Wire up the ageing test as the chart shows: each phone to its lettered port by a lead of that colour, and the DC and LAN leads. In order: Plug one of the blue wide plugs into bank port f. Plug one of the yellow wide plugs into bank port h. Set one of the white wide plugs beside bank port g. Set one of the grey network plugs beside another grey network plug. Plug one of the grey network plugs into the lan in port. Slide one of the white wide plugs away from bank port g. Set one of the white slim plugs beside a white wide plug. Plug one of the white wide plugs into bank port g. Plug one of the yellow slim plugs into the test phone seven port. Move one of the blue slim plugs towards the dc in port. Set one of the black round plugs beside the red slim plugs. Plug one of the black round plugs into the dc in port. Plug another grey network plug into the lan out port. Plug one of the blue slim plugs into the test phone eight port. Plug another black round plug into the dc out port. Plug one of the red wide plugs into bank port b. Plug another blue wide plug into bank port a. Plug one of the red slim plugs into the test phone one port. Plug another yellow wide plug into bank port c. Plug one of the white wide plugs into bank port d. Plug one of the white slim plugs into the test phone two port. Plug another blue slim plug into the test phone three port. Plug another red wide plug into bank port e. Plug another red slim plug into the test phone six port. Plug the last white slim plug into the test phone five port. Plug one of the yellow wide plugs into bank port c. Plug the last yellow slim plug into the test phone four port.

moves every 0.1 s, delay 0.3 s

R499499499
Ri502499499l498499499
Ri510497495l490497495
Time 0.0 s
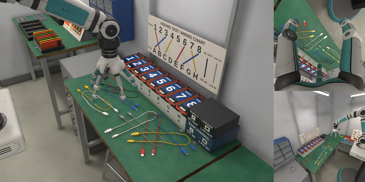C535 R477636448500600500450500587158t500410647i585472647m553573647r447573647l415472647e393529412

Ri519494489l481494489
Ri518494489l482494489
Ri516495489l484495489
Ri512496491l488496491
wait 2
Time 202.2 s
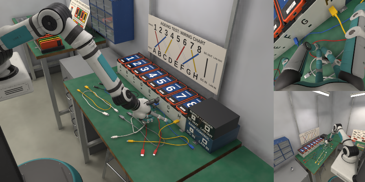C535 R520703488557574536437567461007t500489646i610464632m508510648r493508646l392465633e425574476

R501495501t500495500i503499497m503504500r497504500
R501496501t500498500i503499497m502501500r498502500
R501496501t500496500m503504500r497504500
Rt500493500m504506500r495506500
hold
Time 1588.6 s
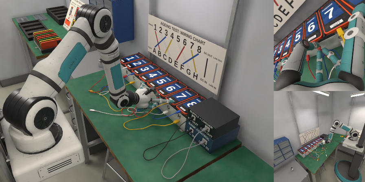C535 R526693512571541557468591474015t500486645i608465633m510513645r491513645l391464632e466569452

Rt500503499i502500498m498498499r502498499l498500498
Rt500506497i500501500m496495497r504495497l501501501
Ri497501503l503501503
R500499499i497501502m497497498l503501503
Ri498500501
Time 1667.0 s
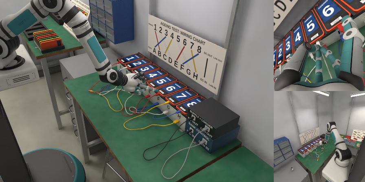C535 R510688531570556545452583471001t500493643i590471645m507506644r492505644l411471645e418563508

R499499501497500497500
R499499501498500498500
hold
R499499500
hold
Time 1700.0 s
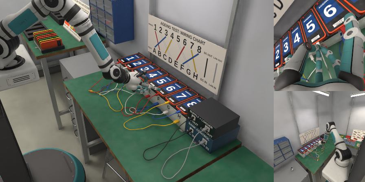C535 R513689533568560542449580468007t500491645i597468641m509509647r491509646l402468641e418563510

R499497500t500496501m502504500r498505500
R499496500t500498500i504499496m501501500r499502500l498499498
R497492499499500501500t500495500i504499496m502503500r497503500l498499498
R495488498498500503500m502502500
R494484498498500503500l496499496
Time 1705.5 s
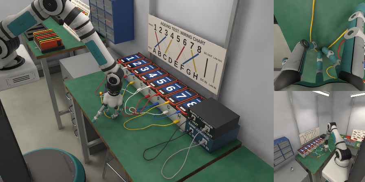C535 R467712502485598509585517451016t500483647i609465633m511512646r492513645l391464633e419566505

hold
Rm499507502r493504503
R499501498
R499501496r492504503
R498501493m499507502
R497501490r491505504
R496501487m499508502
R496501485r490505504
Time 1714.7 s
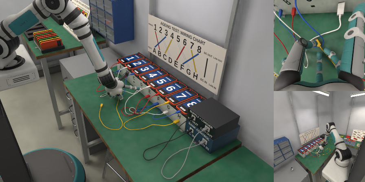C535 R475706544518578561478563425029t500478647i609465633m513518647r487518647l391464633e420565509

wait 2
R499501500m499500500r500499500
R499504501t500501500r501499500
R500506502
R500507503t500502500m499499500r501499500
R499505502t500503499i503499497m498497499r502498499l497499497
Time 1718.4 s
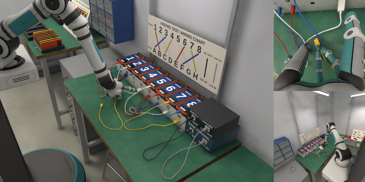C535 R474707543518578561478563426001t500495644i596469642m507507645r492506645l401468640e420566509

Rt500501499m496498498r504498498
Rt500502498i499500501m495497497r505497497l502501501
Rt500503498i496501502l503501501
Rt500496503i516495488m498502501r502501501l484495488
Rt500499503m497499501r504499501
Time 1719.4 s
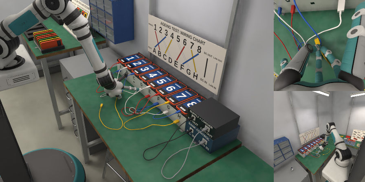C535 R474706543518578561478563426002t500494647i612464630m508507648r493507648l388463630e420565509

Rt500506496i499500501m492494496r508494496l501500500
Rt500511493i496501504m490491494r511491494l503501503
Rt500511492i494502505m489490493r511490493l507502506
Ri494502505l507502506
Ri494502505l507502505
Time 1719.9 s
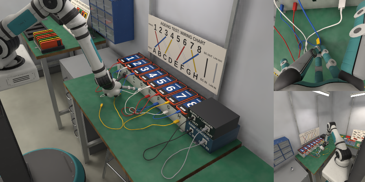C535 R471705541517578561480563425000t500495649i612464630m507504651r493504651l389464631e419564507

Ri494502505l506502504
Ri494502504l504502503
R499498500t500510494i497501502m490493494r510492494l501501501
R499498499t500504496i504499497m494497496r506498497l495499496
R499498499t500500498i510497492m496500497r504500497l491497492
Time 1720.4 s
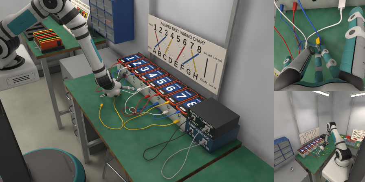C535 R471705541517578561480563425000t500495648i603466637m507503650r493503650l399467639e419564507

R499497498t500495499i511496491m500506498r501504497l490497492
R499496498t500498499m499506499r501506499l491497493
R499496499t500495500m500507498r500508498
R499495499t500498500i501500499m497503496r503503496
R498493499t500495500m498504495r501505495
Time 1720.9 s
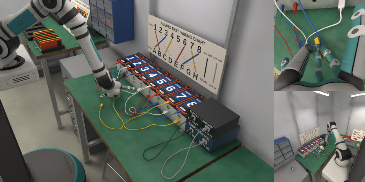C535 R471704541517578561480563425002t500492646i611464631m508506649r492505649l390465632e418563507

R498491499t500498500m497502496r502503496
R498491499t500495500m500505498r500506498
R499491499t500495500m501505499r500505499
R499492499t500493500m504508500r498508500
R499494499t500492501m505509501r496509501
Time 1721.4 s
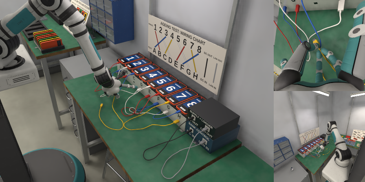C535 R471701540517578561480563425011t500488646i612463629m507512644r491512644l388464630e416561507

Rt500494500m505508501r495507501
Rm503501502r497501502
Rt500499500m501498502r499498502
Rm500497502r500497502
hold
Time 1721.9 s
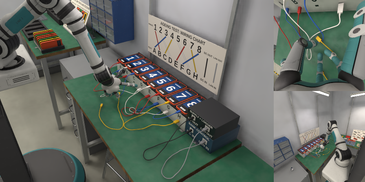C535 R471699540517578561480563425033t500478647i613463629m513522644r487522644l388464630e415559507

hold
Rm500499500
hold
R499500500
R499502502501498500500
R501504505501497500500m499499500r500499500
R502507507502495499500
R502509508502494499500
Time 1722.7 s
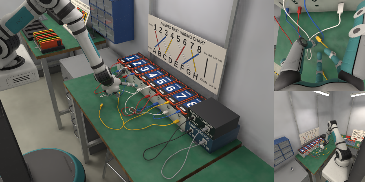C535 R471699540517578561480563425031t500477647i613463629m514519647r487519647l388464630e415559507

R502509509502494500500
R503509509503494500500t500501500r501499500
R503509509503494499500
R502507508502495499500t500501500
R501505505501497500500
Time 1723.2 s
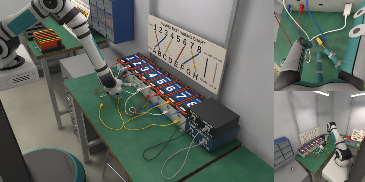C535 R472703544511576565487566426029t500477647i613463629m513518647r487518647l388464630e419565508

R500503503501498500500
hold
hold
hold
hold
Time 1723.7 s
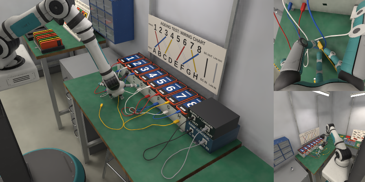C535 R473707548506573568493568427028t500478647i613463629m513518647r487517647l388464630e423570509

hold
R499501500t500501500m499499500
R499503501r501499500
R500505501t500504499i499500501m498497499r502497499l500500499
R500506501t500502500i501500500m499499500r501499500
R499505501l498499498
R499502501m500499500r500499500l497499497
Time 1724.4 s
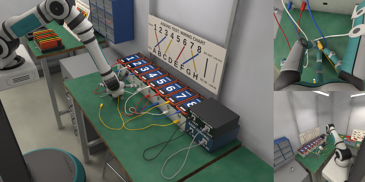C535 R473708548506573568493568427027t500479647i613463629m513517647r488517647l388464630e423571509

R500501501r500499500
Rt500502500m499499500r501499500
R499501500t500502499i501500499r501499500
R499502499t500506497i499500501m498497498r503497498l500500499
R499502498t500507496i495501504m496496497r504496497l503501503
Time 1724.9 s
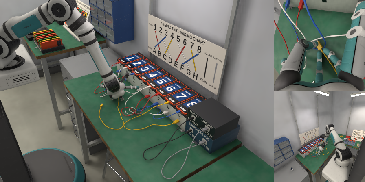C535 R474710548506573568493568427022t500481647i612464630m511515646r489515646l389464631e424573509

R499502498t500504498i493502506m498498499r502498499l505502504
Rt500503499i493502505m498499499r502498499l505502504
R498501499t500500501i494502505m499501500r501501500l505501504
R498501499t500501500i494502504m498500500r502500500l506502504
R499501499t500501499i494502504r502499499
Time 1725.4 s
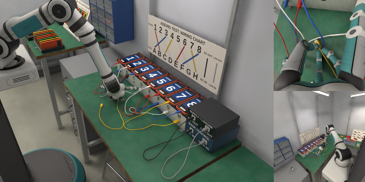C535 R474711548506573568493568427011t500488643i607465634m509510644r491510644l394466635e425574509

R499501499t500500501i496501503m498501501r501501501l503501502
Rt500501500i495502503m498500500r502500500l504501502
Rt500502499i496502502r503500499l504501502
Rt500503499i499501501m497500499r504499499
Ri497501502l504501502
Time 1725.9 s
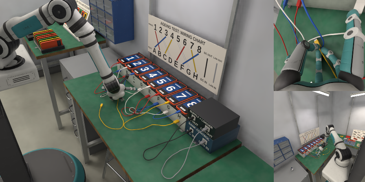C535 R474711548506573568493568427008t500489643i600467640m509509644r491508644l401468641e425574508

Ri497501502l504501502
Ri500501500l504501502
R498498500i501500499m496500499l503501501
R498497500i500500499
R499494500i499500501l502501501
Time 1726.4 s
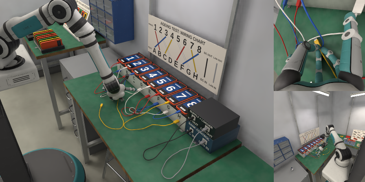C535 R474712547506573568493568427005t500491643i595469643m509508644r492507644l407470644e425574508

R500492500t500501500i497501502
R500490500i497501501
R499488501i501499499
R499487501i500500499m496499499r504499499
R499489500i498501501
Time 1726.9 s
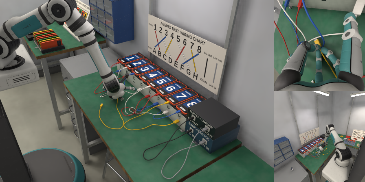C535 R473710547506573568493568427005t500492643i595469643m509508644r492508644l411471645e424573508

R499493500i497501501
Rt500501500i496501502m496498499
Ri497501501r504498498
hold
Rt500501499
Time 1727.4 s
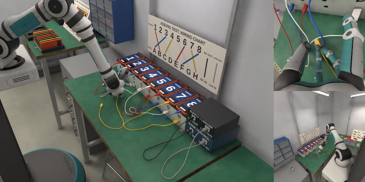C535 R473705548506573568493568427004t500492643i592470644m509508644r492508645l411471645e422569509

hold
hold
R498499498497500500500r505498498
R498498496494500500500
R497496496493500500500
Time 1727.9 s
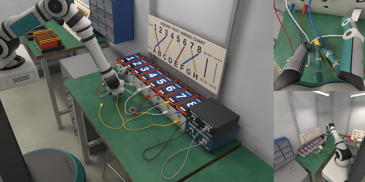C535 R473705548506573568493568427003t500494642i589471645m508507645r491507645l411471645e422569509

R496497496494500501500
R497498497496500501500
hold
hold
hold
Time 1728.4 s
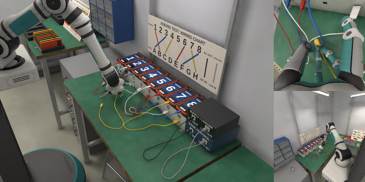C535 R472704546506579561493561421002t500494642i589471645m508507645r492507645l411471645e420565510

hold
R499497501502502499500
R498495503505505499500
R498493504507509499500
R498493506508513498500
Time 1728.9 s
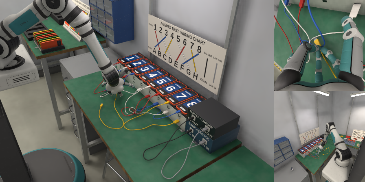C535 R472704546505580560492560421002t500494642i589471645m508507645r492507645l411471645e419565511

R498495507506516498500
R498497508503518499500
R498497508502518499500
R498498508501518499500
R498498509501519499500
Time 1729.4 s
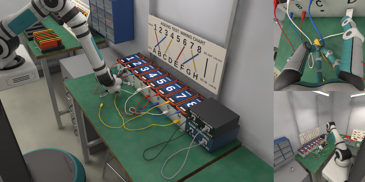C535 R472701548519573566480569430002t500494642i589471645m508507645r492507645l411471646e418563510

R498498509501519499500
R499499509501519499500
R500500510501519499500
R500500510501518498500
R501500510501518498500
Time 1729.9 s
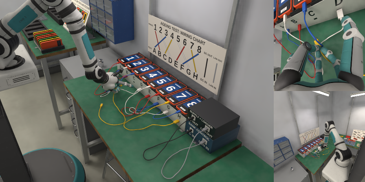C535 R472701553542571557458571443002t500494642i589471645m508507645r492507645l411471646e415559516

R500500508501515499500
R500500505501510499500
R500499501501505499500
hold
hold
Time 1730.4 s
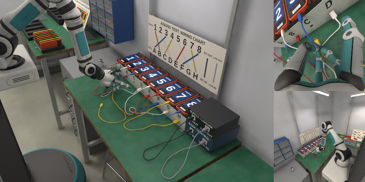C535 R473701558558569543445573459002t500494642i589471645m508507645r492507645l411471646e414559527

hold
hold
R499499500
hold
hold
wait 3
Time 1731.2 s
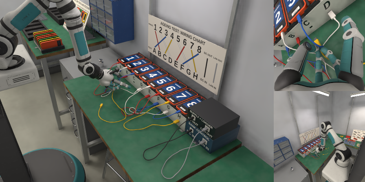C535 R473701558562568540443573463002t500494642i589471645m508507645r492507645l411471646e414559529

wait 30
R503500502501500500500
R507500504502501499500
R509501505503501498500
R510501506504501498500
R510501506504500498500
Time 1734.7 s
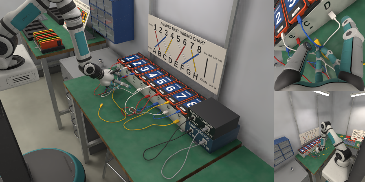C535 R474701559562568540443574464002t500494642i589471645m508507645r492507645l411471646e414559529

R510501506503500498500
R508501504
R506501503502500499500
R505501503502500498500
R505501503
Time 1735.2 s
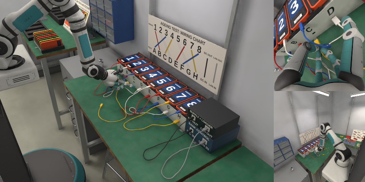C535 R480702563564563543445578469002t500494642i589471645m508507645r492507645l411471646e417563530

R505501504501500498500
R506501503
R506501503501500499500
R504501502501500499500
R502500501
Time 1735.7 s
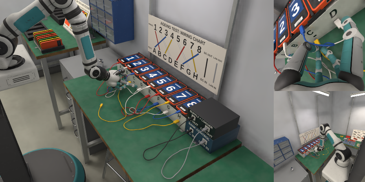C535 R483703565566560545447580471002t500494642i589471645m508507645r492507645l411472646e419566531

hold
hold
hold
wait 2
R500500501
R501501502
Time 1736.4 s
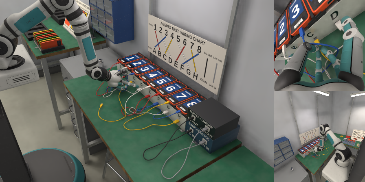C535 R485704565567559546448581471002t500494642i589471645m508507645r492507645l411472646e420568531

R501502502500501500500
R501502502
R501501502
R501501502
R501501502
hold
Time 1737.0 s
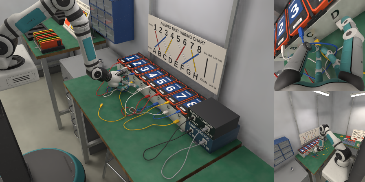C535 R486705566567559545448581472002t500494642i589471645m508507645r492507645l411472646e420569532

R500500501
R500500501
R501500501
hold
hold
hold
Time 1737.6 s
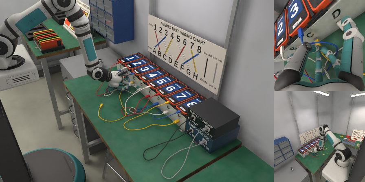C535 R486705567567559545448581472002t500494642i589471645m508507645r492507645l411472646e420570533

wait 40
R500499500
hold
R500498500
hold
R500499501
hold
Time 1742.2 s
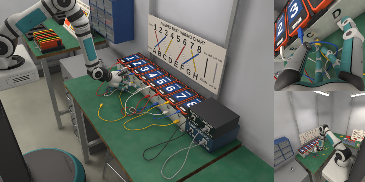C535 R486705567567559545448581472002t500494642i589471645m508507645r492507645l412472646e420570533

R501499501
hold
hold
hold
hold
hold
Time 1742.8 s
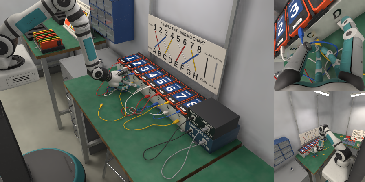C535 R486705568567559545448581472002t500495642i589471645m508507645r492507645l412472646e420570533

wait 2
R502499501500500499500
hold
R502499501500500499500
R502499501501500498500
R503499501
hold
R503498501500501499500
hold
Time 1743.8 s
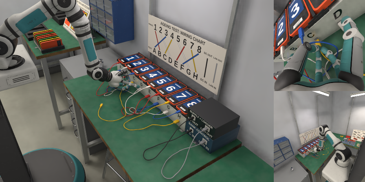C535 R486705568568557546450582472002t500495642i589471645m508507645r492507645l412472646e421571533

R503498501501500499500
hold
hold
hold
R503498501501500497500
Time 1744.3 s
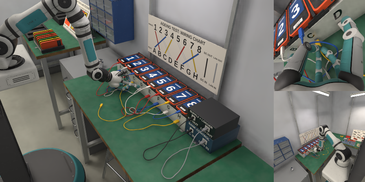C535 R487706568569556546450582473002t500495642i589471645m508507645r492507645l412472646e421571533

R504499502503500495500
R505499502504501494500
R505499503504501493500
R506499503504500492500
R506499503505500492500
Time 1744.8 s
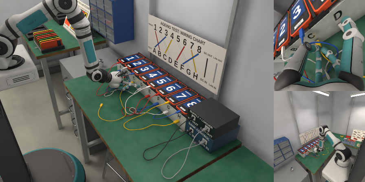C535 R487705568570553547453585475002t500495642i589471645m509507645r492507645l412472646e422573533

R506499503505500492500
R507499504504500493500
R507498504503500495500t500500501
hold
hold
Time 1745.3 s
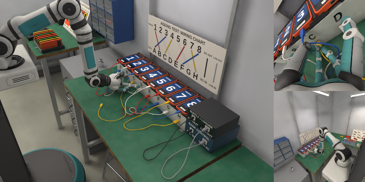C535 R488706568576541550464591481003t500494642i589471645m509508645r492508645l412472646e425580533

hold
hold
R505498503
R506498503
hold
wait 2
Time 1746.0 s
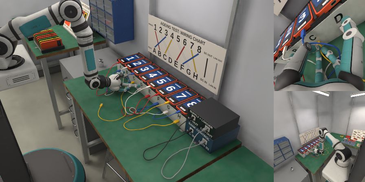C535 R489706569578537551467593483003t500494643i589471645m509508645r492508645l412472646e426582534

hold
R504498503
R502497501
R500498500
R498498499m495497498
R497498499500500500500
Ri501500500l499499499
R497499498500500501500t500498501i507498497m496499499r504499499l493497496
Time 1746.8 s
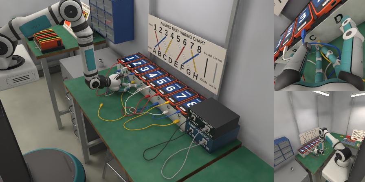C535 R488705569578536551467593483003t500494643i589471645m509508645r492508645l412472646e426582533

Rt500494502i516495491m498502500r501502500l485495491
R497499498499500501500t500490503i517494488m500506501r499506501l484495490
Rt500493503i516495488m499504501r500504501l487496491
R498497499499500501500t500492502i511496491m502507501r497506501l490497492
R497496498499500502500i506498495m501504501r498503501l493497494
